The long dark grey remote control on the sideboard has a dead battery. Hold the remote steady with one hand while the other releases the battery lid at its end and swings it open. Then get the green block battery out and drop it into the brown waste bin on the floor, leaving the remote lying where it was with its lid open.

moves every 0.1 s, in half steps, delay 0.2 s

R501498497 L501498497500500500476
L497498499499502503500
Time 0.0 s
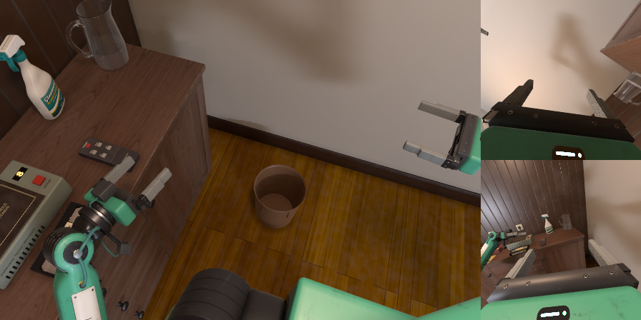C559 R588635355414507550550503586110e666696268 L453657343553507585420538547110e442706222

L493498503498506505500
L485498511494514511500
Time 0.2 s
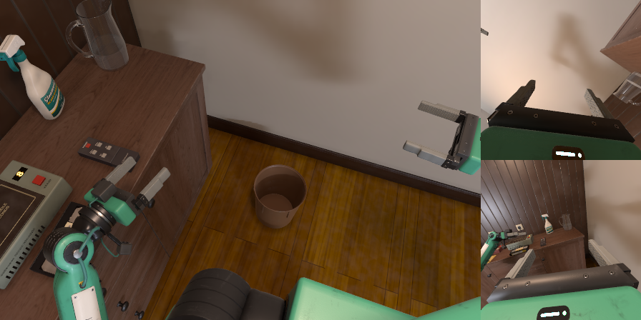C559 R588635355414507550550503586110e666696268 L453657343553507584420538547091e442706222

L477498517491520518500
L471498523490524520500
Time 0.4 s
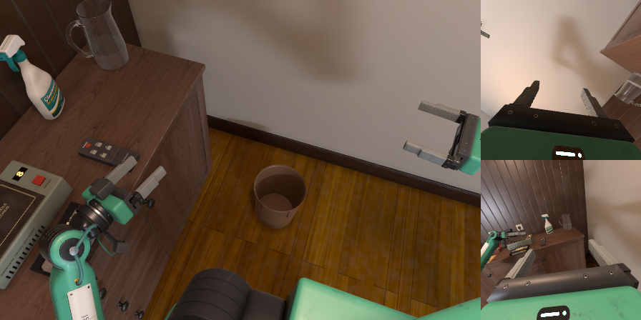C559 R588635355414507550550503586110e666696268 L451657344557511582421536550086e437704224

L469498523488526521500
L467496524487528524500
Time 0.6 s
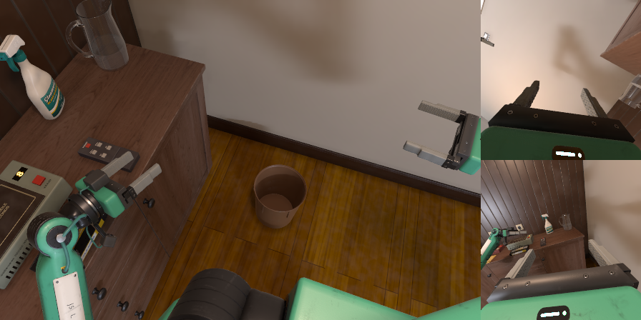C559 R588635355414507550550503586110e666696268 L449657346561517577422533554086e432702227

L466496522489528523500
L466496522489528523500
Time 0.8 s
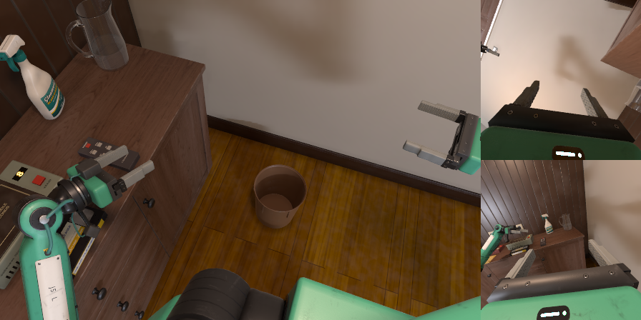C559 R588635355414507550550503586110e666696268 L445657349567526570426530560086e423697232

L466498522487526524500
L466498522487526524500
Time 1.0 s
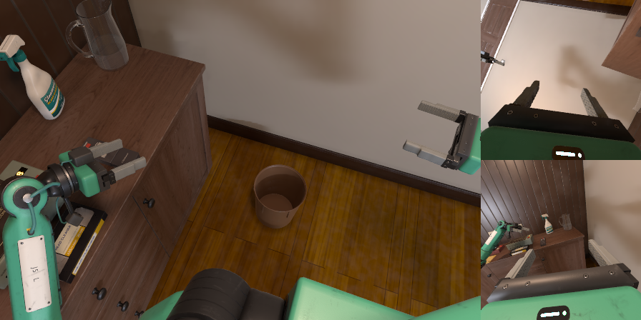C559 R588635355414507550550503586110e666696268 L441657353572536559431525568086e412688242

L466498522490528525500
L465496523490528525500
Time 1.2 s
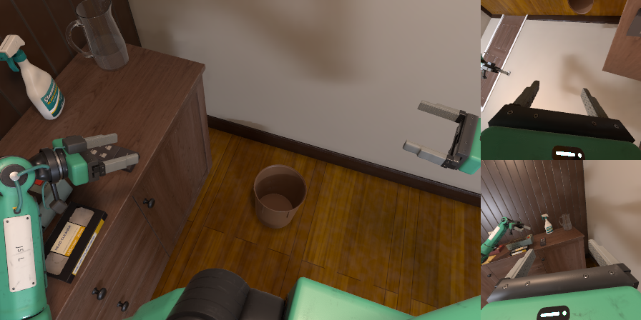C559 R588635355414507550550503586110e666696268 L437657355574546550436523573086e406681248

L464496522490528525500
L464496522490526525500
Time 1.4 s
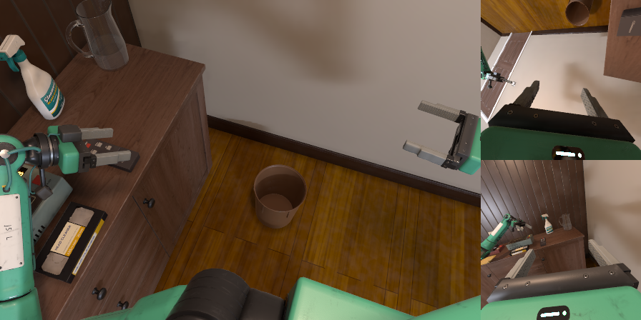C559 R588635355414507550550503586110e666696268 L433657358574554540442520579086e401674255

L463496524492526526500
L461496525493528528500
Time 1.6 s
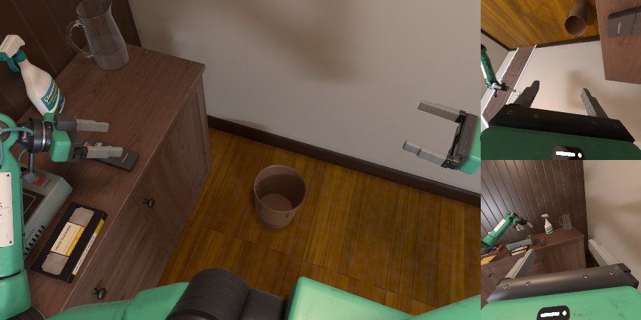C559 R588635355414507550550503586110e666696268 L430657360573560533448519583086e400670258

L460496523495528527500
L461494525498526528500
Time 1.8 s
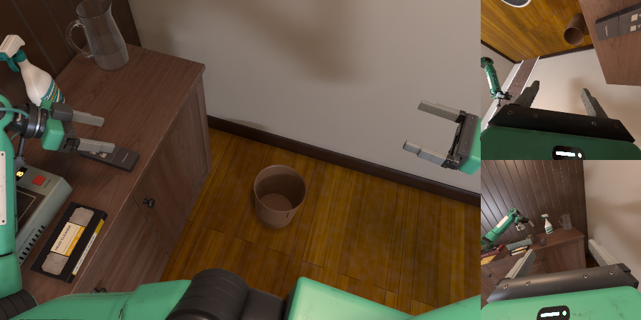C559 R588635355414507550550503586110e666696268 L425656364569569521456516588086e396660268

L461496525499526527500
L459496526499528527500
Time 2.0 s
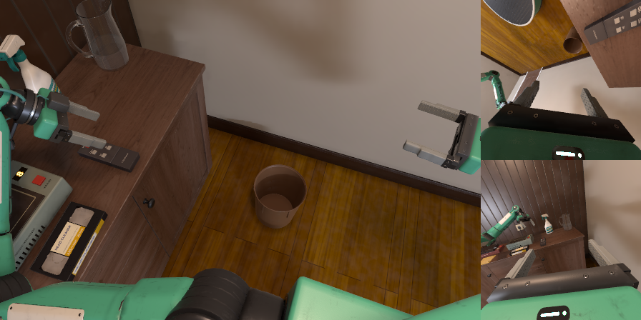C559 R588635355414507550550503586110e666696268 L421656366565575515462514591086e395657271

L459494526502528528500
L459494526504526527500
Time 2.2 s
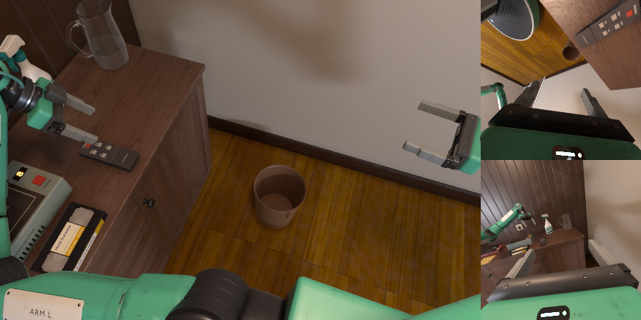C559 R588635355414507550550503586110e666696268 L417656369559581509470511595086e394651277

L459494526506526526500
L460494528507526528500
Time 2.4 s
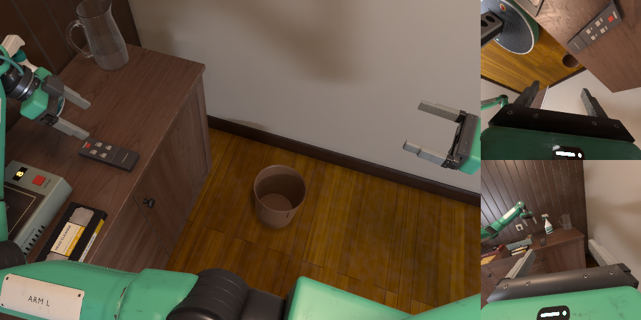C559 R588635355414507550550503586110e666696268 L411656373549587503482507598086e394644284

L460494528507528528500
L458494529507528528500
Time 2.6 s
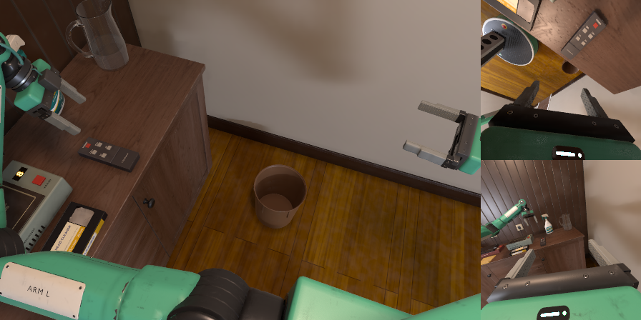C559 R588635355414507550550503586110e666696268 L408655375543590501489504599086e394641286

L458494529506526526500
L458494529506526526500
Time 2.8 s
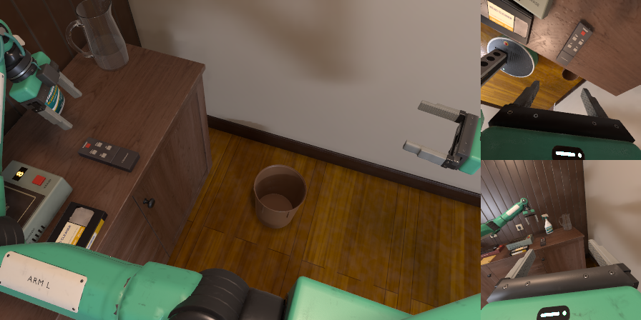C559 R588635355414507550550503586110e666696268 L402655379531595498502501600086e395635292

L458494529507528528500
L461492530507526528500
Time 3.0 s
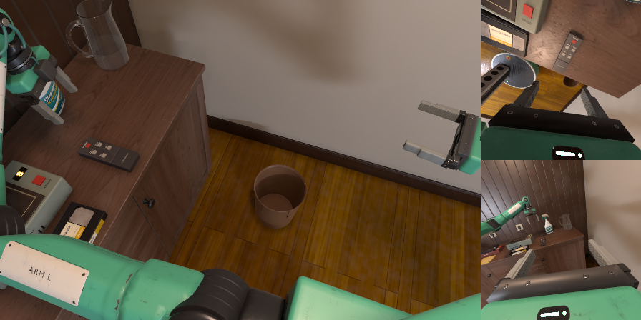C559 R588635355414507550550503586110e666696268 L397654383522598497512500599086e396632296

L461492530506524526500
L468492522505520520500
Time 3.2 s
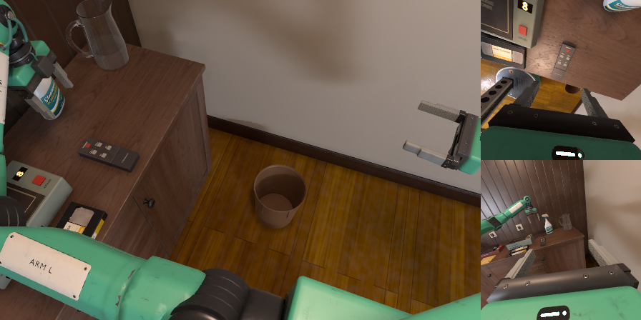C559 R588635355414507550550503586110e666696268 L393654386512599498522500598086e397629298

L478494515504514514500
L487496506502508510500
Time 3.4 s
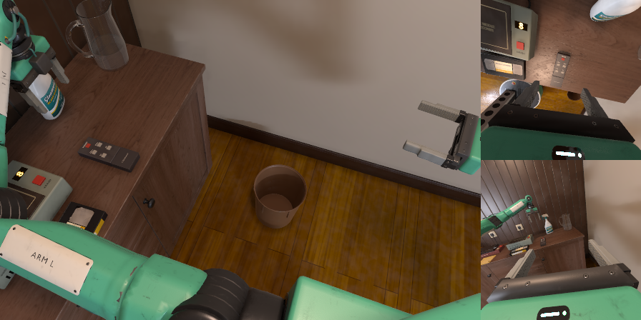C559 R588635355414507550550503586110e666696268 L390653389505600498528500596086e398628300

hold
hold
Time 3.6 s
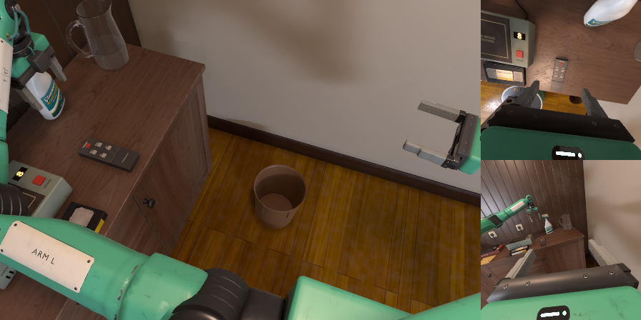C559 R588635355414507550550503586110e666696268 L387653390500600499533500594086e398627301

hold
hold
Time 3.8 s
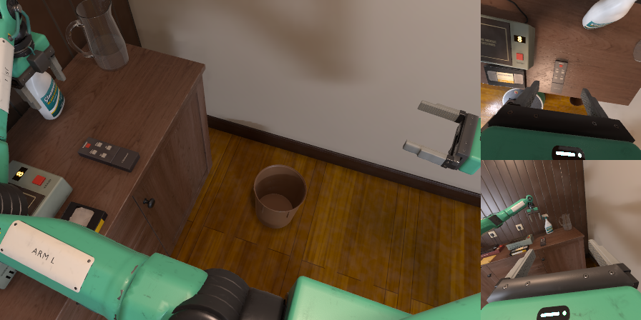C559 R588635355414507550550503586110e666696268 L387653390500600500533501594086e398627301

hold
L505494496
L504494494
hold
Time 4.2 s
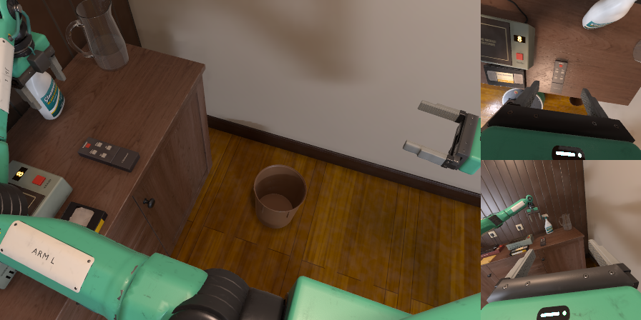C559 R588635355414507550550503586110e666696268 L388653390500600500533500594086e398627301

hold
hold
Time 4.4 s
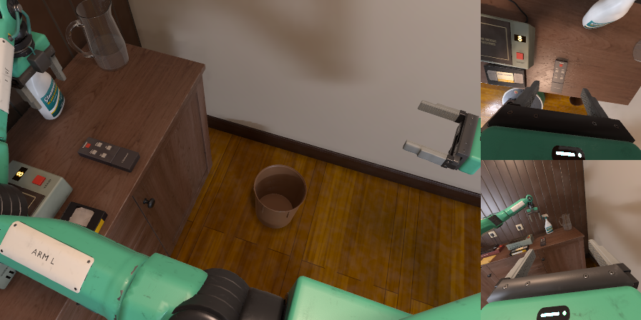C559 R588635355414507550550503586110e666696268 L388653390500600500533500594086e398627301

R501500497 L501500497
R501508497e498510501 L501506497e502508504
R501520497e499522503 L501518497e502520504
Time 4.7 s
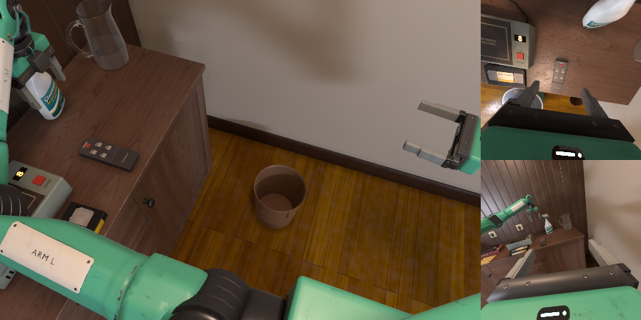C559 R588635355414507550550503586110e666696268 L388653390500600500533500594086e398627301

R501532497e499534503 L501532497e502532504
R501542497e498542501 L502540499e501538502
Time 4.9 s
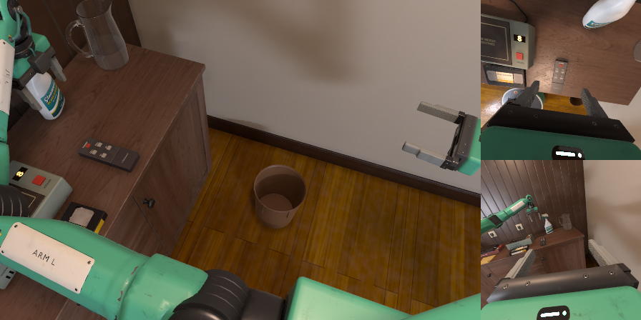C559 R588637355414507550550503586110e666698268 L388655390500600500533500594086e398629301

R501550497e498548496 L501548497e500544500
R501552497e497548495 L503550496e500544500
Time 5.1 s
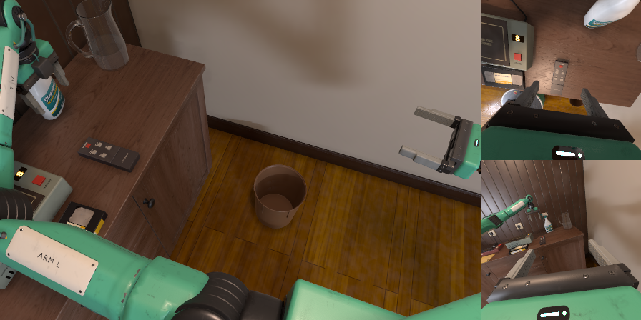C559 R588642355414507550550503586110e666703268 L388660390500600499533501594086e398633301

R503544496e497544499 L503542496e500542500
R503538496e499540503 L501536497e502538504
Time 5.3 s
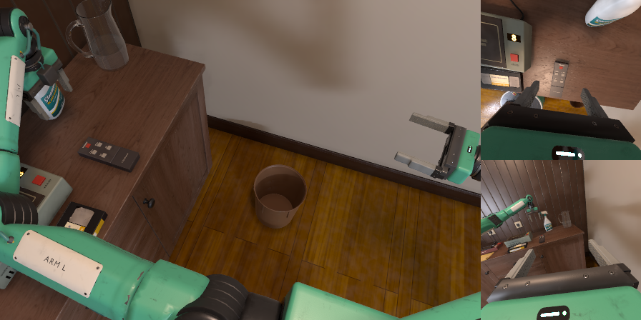C559 R587648355414507550550503586110e666708267 L388666390500600500533500594086e398638300

R501538497e499540503 L501536497e502540504
R501540497e499542503 L501540497e501540502
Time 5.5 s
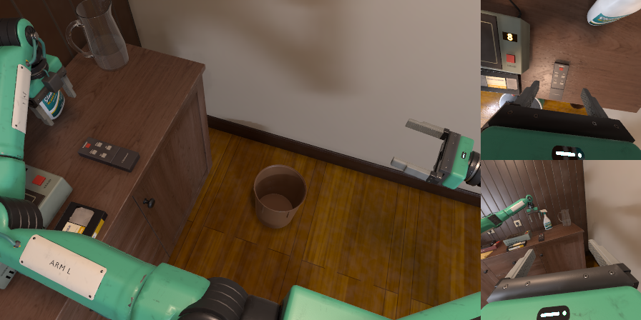C559 R588651355414507550550503586110e666710267 L388669390500600500533500594086e398641300

R501542497e498544501 L501542497e501540502
R501538497e499542503 L501536497e501540502
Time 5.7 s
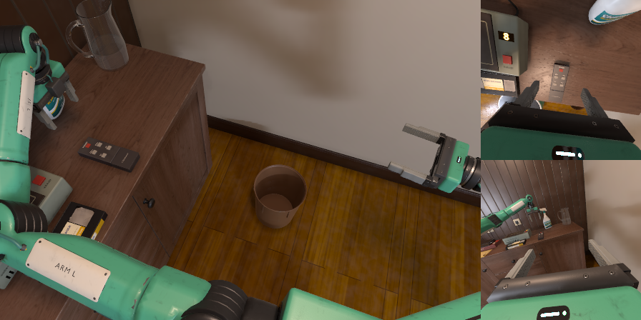C559 R588657355414507550550503586110e666717267 L388675390500600499533501594086e398647300

R501538497e499540503 L501536497e502540504
R501538497e499542503 L501538497e502540504
